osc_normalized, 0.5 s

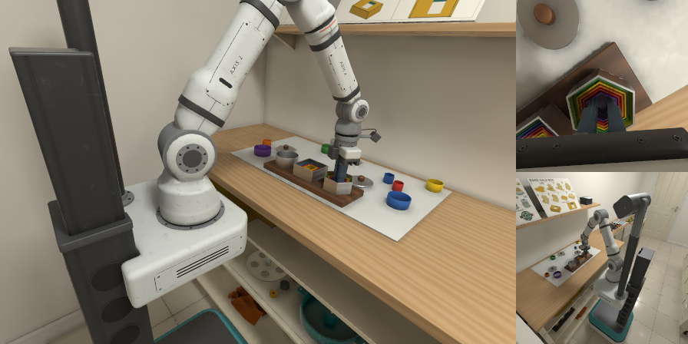R 504 -124 56, 0 0 -100, -49 -87 0, 13. Base. Camera -187 -531 433, 59 68 -43, 77 -64 4

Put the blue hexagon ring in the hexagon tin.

[0.072, -0.025, 0.189, 0.000, 0.000, 0.000, 1.00, 0.000, 0.000, 0.000]
